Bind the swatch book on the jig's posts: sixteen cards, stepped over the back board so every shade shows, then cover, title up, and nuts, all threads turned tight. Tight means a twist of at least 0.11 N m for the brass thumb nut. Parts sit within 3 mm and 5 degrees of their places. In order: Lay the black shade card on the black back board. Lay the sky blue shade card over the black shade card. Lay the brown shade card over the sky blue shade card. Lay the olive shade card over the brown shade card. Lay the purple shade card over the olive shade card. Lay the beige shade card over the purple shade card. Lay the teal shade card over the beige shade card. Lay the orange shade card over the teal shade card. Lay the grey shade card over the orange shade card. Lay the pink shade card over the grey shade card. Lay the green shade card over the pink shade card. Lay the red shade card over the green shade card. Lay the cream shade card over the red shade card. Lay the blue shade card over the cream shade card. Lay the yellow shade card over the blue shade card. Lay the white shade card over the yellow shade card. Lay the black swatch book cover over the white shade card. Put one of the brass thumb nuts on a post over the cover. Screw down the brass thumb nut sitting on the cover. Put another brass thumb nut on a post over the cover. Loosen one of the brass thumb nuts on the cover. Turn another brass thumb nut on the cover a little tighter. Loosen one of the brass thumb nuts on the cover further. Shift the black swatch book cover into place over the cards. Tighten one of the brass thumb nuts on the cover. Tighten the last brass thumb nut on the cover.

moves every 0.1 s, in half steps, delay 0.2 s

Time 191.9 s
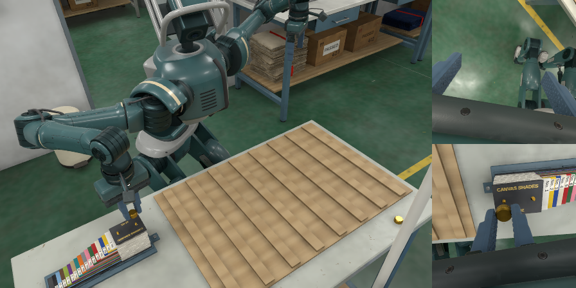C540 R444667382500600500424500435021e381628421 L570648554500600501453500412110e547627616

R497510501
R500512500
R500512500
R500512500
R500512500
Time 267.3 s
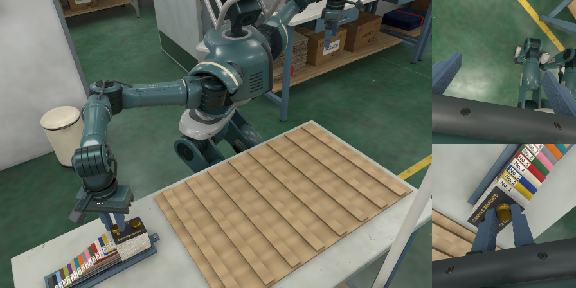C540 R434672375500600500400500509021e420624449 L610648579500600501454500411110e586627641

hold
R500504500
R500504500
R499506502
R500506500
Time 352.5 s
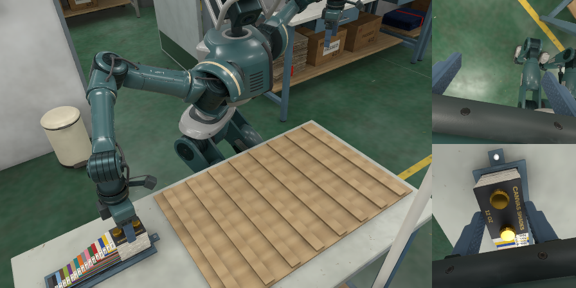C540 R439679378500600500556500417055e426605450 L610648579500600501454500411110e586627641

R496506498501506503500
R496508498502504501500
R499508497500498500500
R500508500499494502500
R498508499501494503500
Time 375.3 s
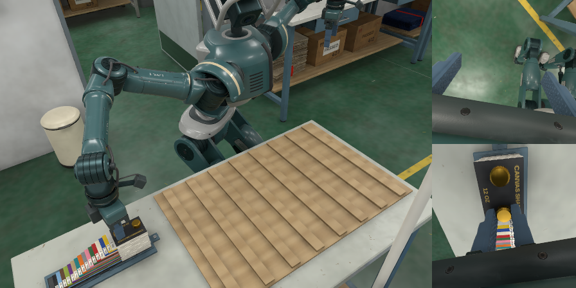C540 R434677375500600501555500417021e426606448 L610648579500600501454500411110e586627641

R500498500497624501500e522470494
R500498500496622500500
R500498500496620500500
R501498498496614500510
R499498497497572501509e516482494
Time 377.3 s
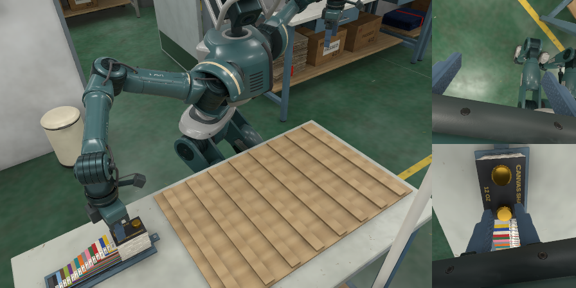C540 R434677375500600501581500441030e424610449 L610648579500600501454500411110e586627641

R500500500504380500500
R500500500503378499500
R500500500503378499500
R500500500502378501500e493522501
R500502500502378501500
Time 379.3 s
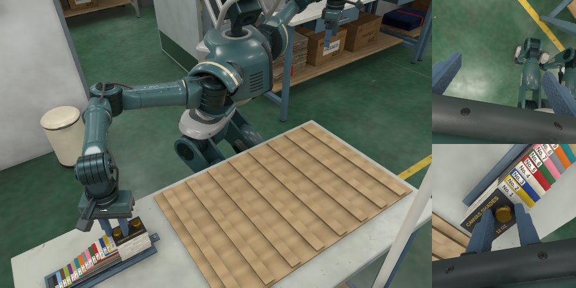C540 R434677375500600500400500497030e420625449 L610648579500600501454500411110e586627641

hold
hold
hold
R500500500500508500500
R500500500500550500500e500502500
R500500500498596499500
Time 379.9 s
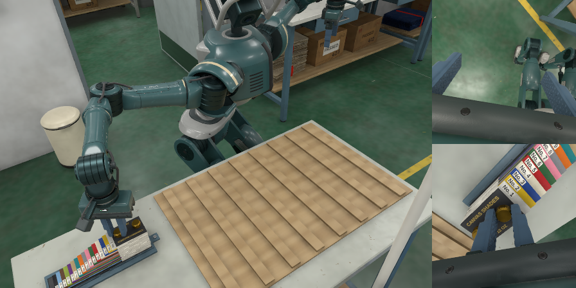C540 R434677375500600501400500497021e420625449 L610648579500600501454500411110e586627641

R500500500497618501500
R500500500497622501500e502488501
R498500499497622501500
R498500499497622501500
R498500499496620500500e501488503
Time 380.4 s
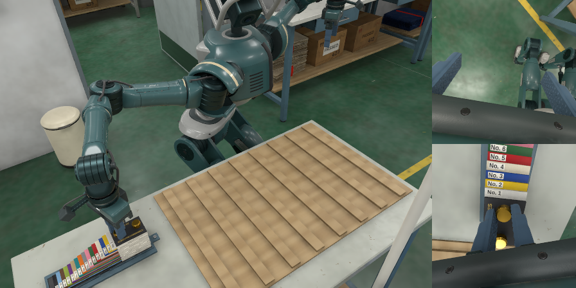C540 R434677375500600501428499570020e420624448 L610648579500600501454500411110e586627641

R500500500496622500500
R500500500496622500500
R500500500497618501500e504486502
R500500500497590501500
R500500500497560501500
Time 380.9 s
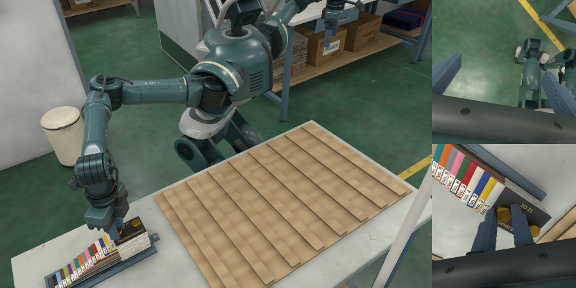C540 R434677375500600501541499591020e421619449 L610648579500600501454500411110e586627641

R500498500497544501500
R500498500499540502500
R500498500499540502500
R500498500497544501500
R500498500497572501500
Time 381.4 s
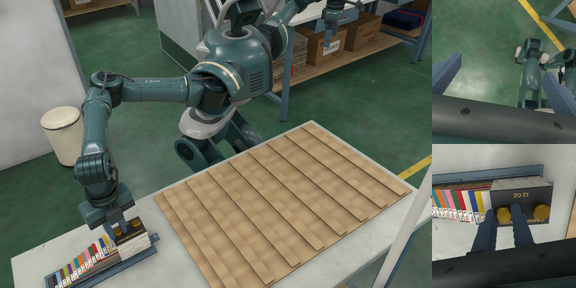C540 R434677375500600501579499561020e422617448 L610648579500600501454500411110e586627641

R500498500497602501500e505482502
R500498500497618503500
R500498500497622503500
R500498500497622501500e509478500
R500498500497616501500
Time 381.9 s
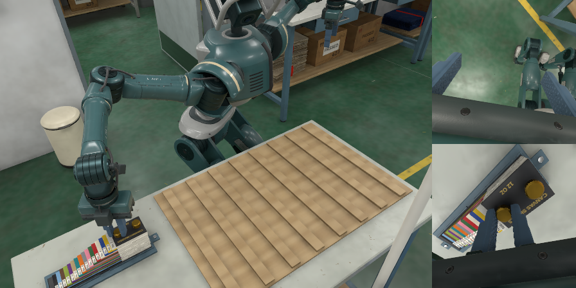C540 R434677375500600501600500491020e423613448 L610648579500600501454501411110e586627641

R500498500497590501500
R500500500500468500500
hold
hold
hold
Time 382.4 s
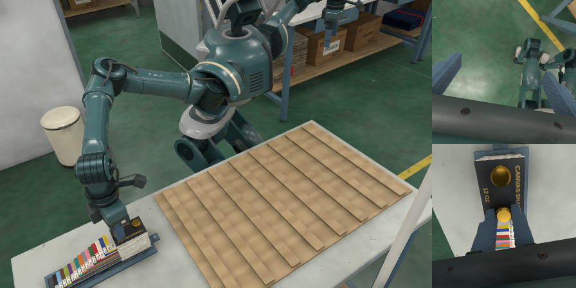C540 R434677375500600500581500442021e425610448 L610648579500600501454500411110e586627641

hold
R500500500500522500500
R500500500500544500500
R500500500500556500500e505492498
R500500500500554500500
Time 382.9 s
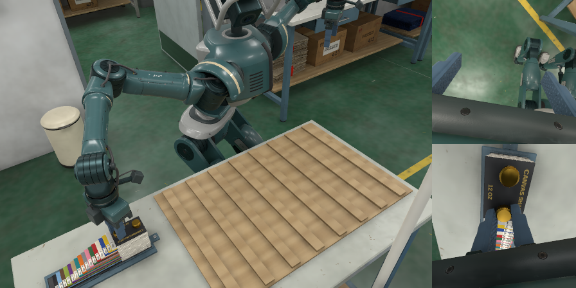C540 R434677375500600501576500435020e425609448 L610648579500600501454500411110e586627641

R500500500500536500500
hold
R500500500500504500500
hold
R500500500500502500512
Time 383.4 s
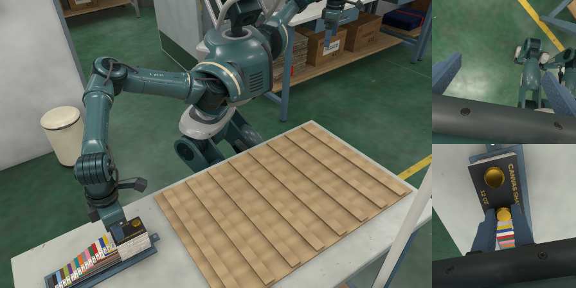C540 R434677375500600501554501416021e426607448 L610648579500600501454500411110e586627641

hold
hold
hold
R502500501
R507498503
R512496507
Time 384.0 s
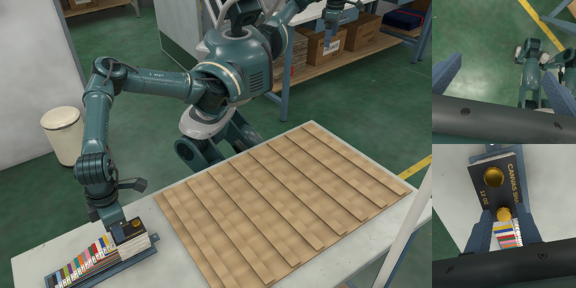C540 R434677375500600501553501415033e426607448 L610648579500600501454500411110e586627641

R520496513500498500500
R529496517
R532496521497498501500
R532498521
R526500516
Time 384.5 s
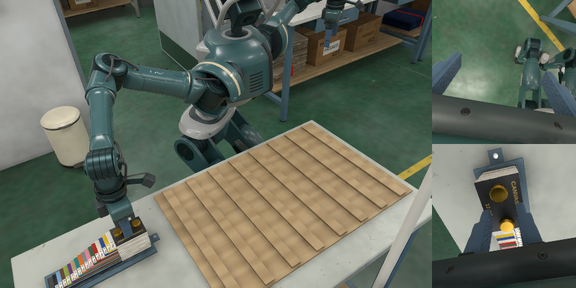C540 R439676378500600501553501415033e426606450 L610648579500600501454500411110e586627641

R519502511503492499496
R509500504503454499500e490516502
R504500502503414499500e484530502
R500500500502392501500
R500502500502388501500
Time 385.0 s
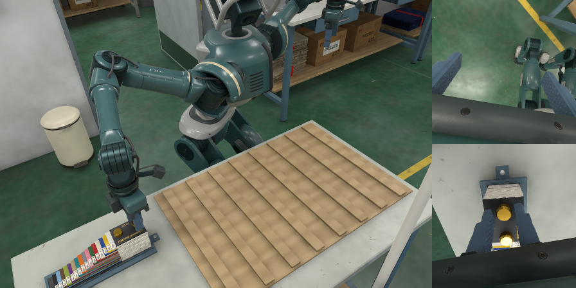C540 R444676381500600501578500437029e424607452 L610648579500600501454500411110e586627641

R500500500502388501500e487530501
R500500500502388501500
R500500500503388499500
R500502500503388499500e492526499
R500502500502388501500
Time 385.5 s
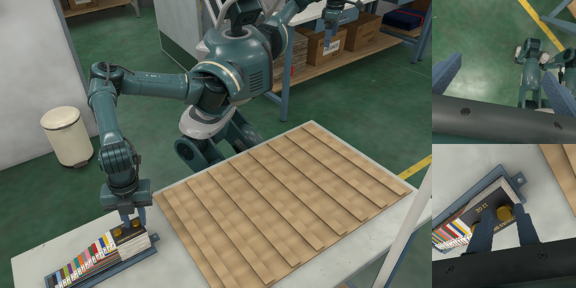C540 R445676381500600500594500534029e422613453 L610648579500600501454500411110e586627641

R500500500502386501500
R500500500502386501500e494522499
R500500500502388501500
R500500500502388501500
R500500500502388501500e496518500
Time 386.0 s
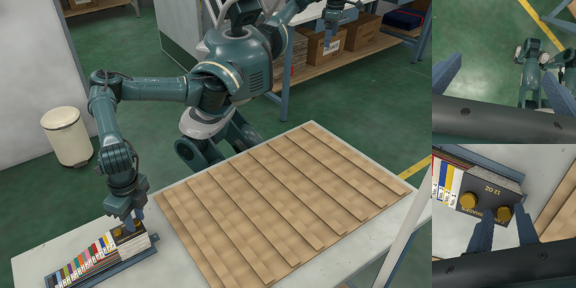C540 R444676381500600500519500598029e420619452 L610648579500600501454500411110e586627641

R500500500503388499500
R500500500502390501500e497518497
R500500500502388501500
R500500500502388501500e497518497
R500500500504388502500
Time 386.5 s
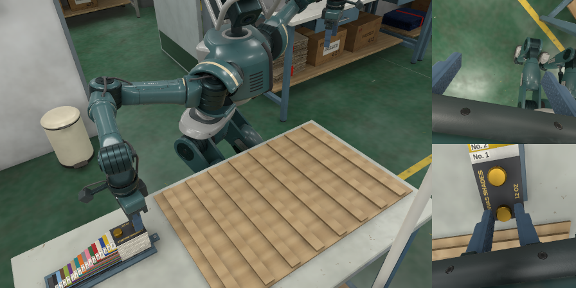C540 R445676381500600500426500568029e419624452 L610648579500600501454500411110e586627641

R500502500502394501500
R500502500502434501500
R499500502500476500500
R500500500500496500500
hold
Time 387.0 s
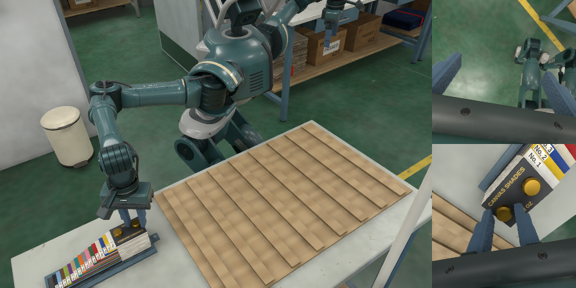C540 R444676381500600500400500504029e419626452 L610648579500600501454500411110e586627641

hold
hold
R500500500500500500471
hold
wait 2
R500502500500508500500e500504500
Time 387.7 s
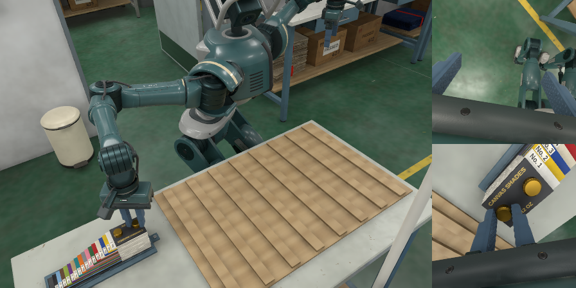C540 R444676381500600500400500503021e419626452 L610648579500600501454500411110e586627641

R500502500500548500500e501502498
R500502500498592499500
R500500500498614499500
R500500500498618499500e502488501
R500500500498618499500
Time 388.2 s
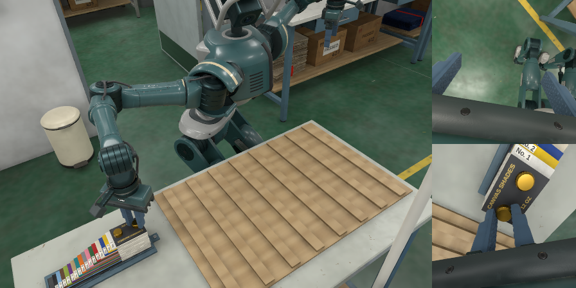C540 R444676381500600500411500546021e419624452 L610648579500600501454500411110e586627641

R500500500497616501500
R500500500496618500500e503484503
R500500500496618500500
R500500500496616498500
R501500498496618500500e504482502
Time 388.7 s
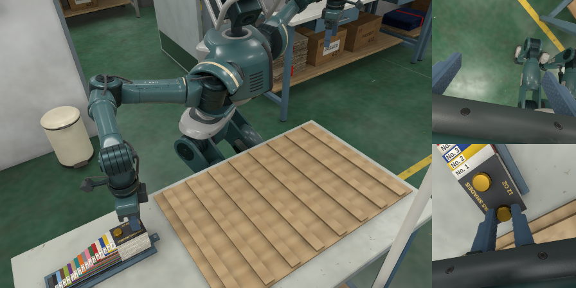C540 R444676381500600501488499599021e420621452 L610648579500600501454500411110e586627641

R500500500497618501500
R500500500497612501500
R500500500497586501500
R500500500497556501500
R500500500497542501500e502496501
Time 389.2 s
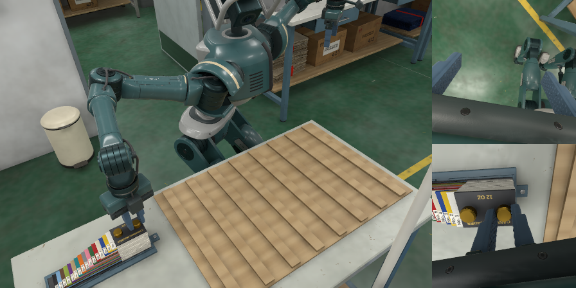C540 R444676381500600501585499552021e421615452 L610648579500600501454500411110e586627641

R500500500497538501500
R500500500499538502500
R500500500499544502500
R500500500499570502500
R500500500497600501500e507482499
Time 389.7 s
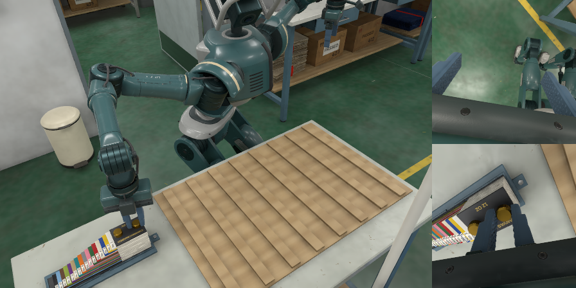C540 R444676381500600501599500515021e422613453 L610648579500600501454500411110e586627641

R500500500497614501500
R500500500498616499500
R500500500498618499500
R501498498497618501500
R501498498497616501500e516470498
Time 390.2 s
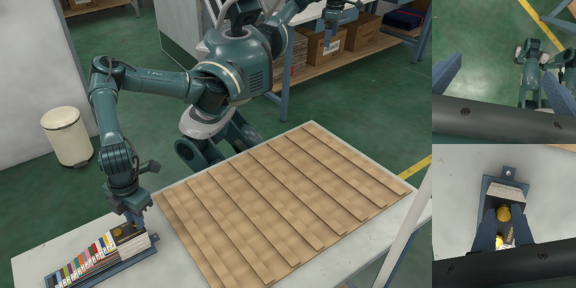C540 R444677381500600501570500429021e425606452 L610648579500600501454500411110e586627641

R500498500496616500500
R501498498496618498500
R501498498496612498500
R501498498497584501500e519476497
R501498498497556501500
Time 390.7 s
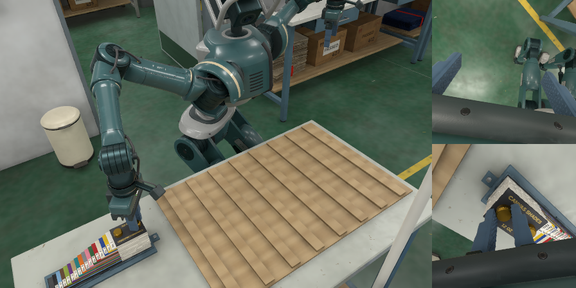C540 R444677381500600501481501402021e429599451 L610648579500600501454500411110e586627641

R501498498497542501500
R500498500497538501500
R501498498497538501500
R501498498497536501510
R501498498497524501508
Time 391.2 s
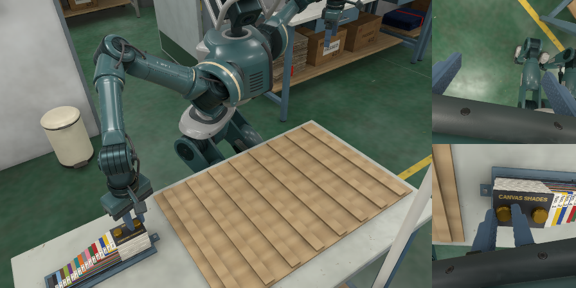C540 R444677381500600501432501427021e433594450 L610648579500600501454500411110e586627641

hold
R499500502500500500500
R499500502500490500500
R499502502502450501500e480522506
R500502500502406501500
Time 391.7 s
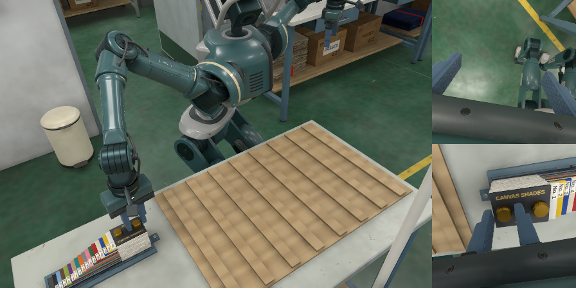C540 R445676381500600500420500440029e435592450 L610648579500600501454500411110e586627641

R501502498503382499500
R500500500502378501500e472538505
R500500500502378501500
R498500499502378501500
R500500500504378502500e481536503
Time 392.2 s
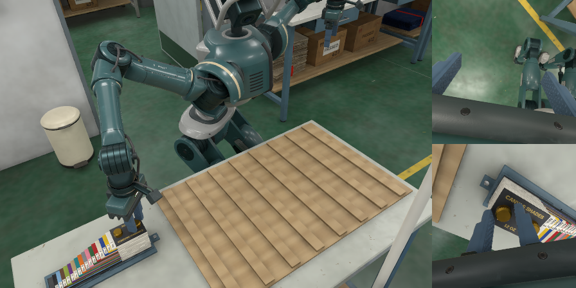C540 R445676381500600500487500401029e429599451 L610648579500600501454500411110e586627641

R500500500504378502500
R500502500502378501500
R500500500502378501500e484534502
R500500500503380499500
R500500500503378499500
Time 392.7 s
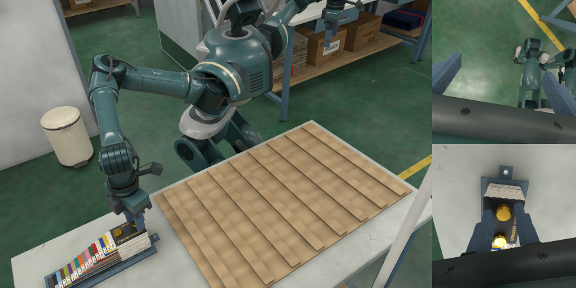C540 R444676381500600500584500446029e424608452 L610648579500600501454500411110e586627641

R499502502502378501500
R502500501502378501500e491526500
R500500500502380501500
R500500500502380501500
R500502500502378501500e495524498
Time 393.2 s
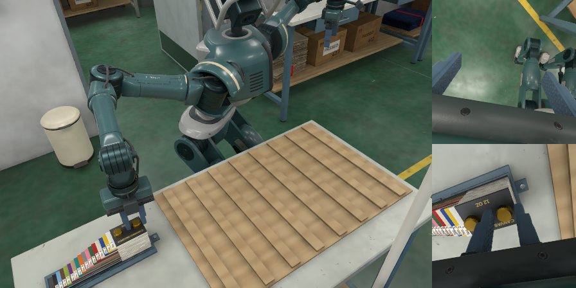C540 R445676381500600500585500552029e421616453 L610648579500600501454500411110e586627641

R500500500504378502500
R500500500504376502500
R500500500503378499500e495524496
R500500500503378499500
R500502500502378501500
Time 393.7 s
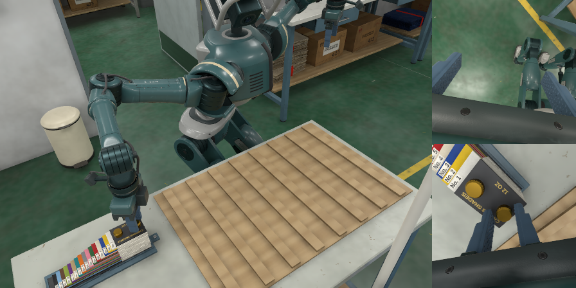C540 R444676381499600500491499600029e420621452 L610648579500600501454500411110e586627641

R500500500502378501500e497514501
R500500500502378501500
R500500500502378501500e498520495
R500500500502384501500
R500500500502426501500
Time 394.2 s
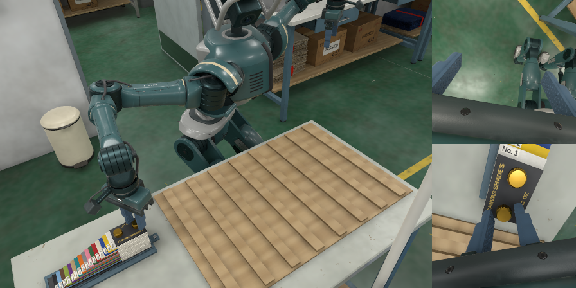C540 R444676381500600500403500525029e418627452 L610648579500600501454500411110e586627641

hold
hold
hold
R500500500500500500471
hold
hold
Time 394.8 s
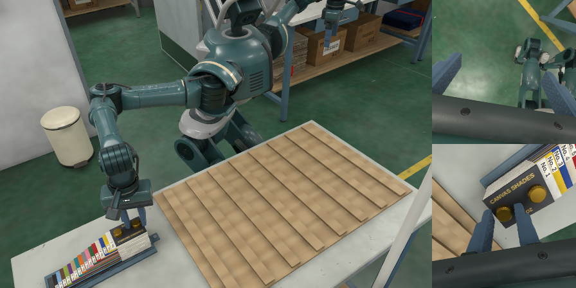C540 R444676381500600500402500481029e418627452 L610648579500600501454500411110e586627641

hold
hold
hold
R500500500500526500500
R500502500500574500500
R500500500498610499500e502490501
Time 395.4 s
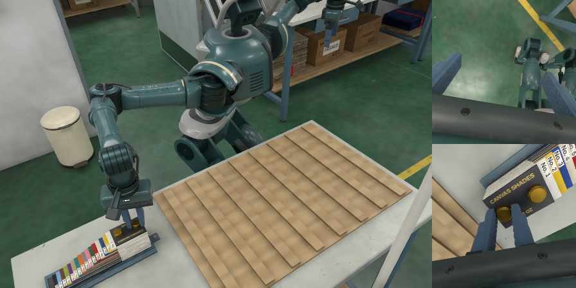C540 R444676381500600500402500481021e418627452 L610648579500600501454500411110e586627641

R500500500498622499500
R500500500500474500500
hold
hold
hold
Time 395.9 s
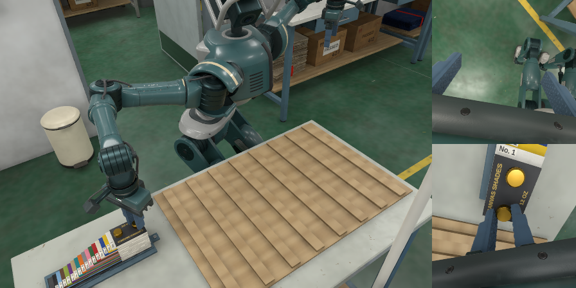C540 R444676381500600501403500526021e419626452 L610648579500600501454500411110e586627641

hold
R500500500500520500500
R500500500500540500500
R500500500500548500500
R500500500500546500500
